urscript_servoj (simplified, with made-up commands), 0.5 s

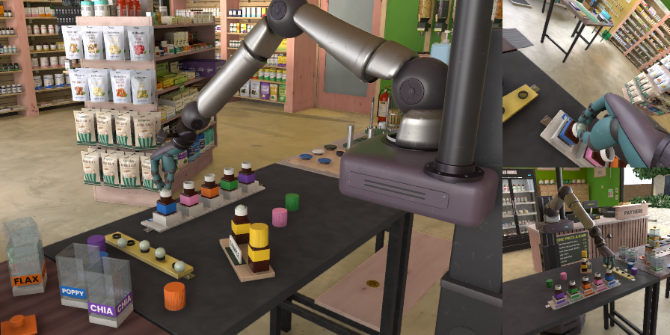R joints 2 68 14 69 -58 11 48, 734 90 121, 0 0 -100, 99 10 0, 13, tips 15 33 125, 24 59 127, 6 64 125, -10 40 65, -21 39 59. Torso joints 832. Base. Camera -285 916 582, 62 -73 -30, -76 -65 0
servoj([0.0276, 1.1862, 0.2422, 1.2097, -1.0108, 0.1866, 0.8359])
rq_move(220)
set_thumb([0.015, 0.033, 0.125])
set_index([0.024, 0.059, 0.127])
set_middle([0.006, 0.064, 0.125])
set_ring([-0.010, 0.040, 0.065])
set_little([-0.021, 0.039, 0.059])
set_torso([0.832])
set_base([0.000, 0.000, 0.0000])

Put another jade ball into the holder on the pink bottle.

servoj([-0.2826, 1.1833, 0.0356, 1.2189, -1.0037, 0.1859, 1.1477])
rq_move(157)
set_thumb([0.015, 0.021, 0.124])
set_index([0.024, 0.073, 0.125])
set_middle([0.006, 0.073, 0.125])
set_ring([-0.010, 0.040, 0.066])
set_base([0.000, 0.000, -0.0001])
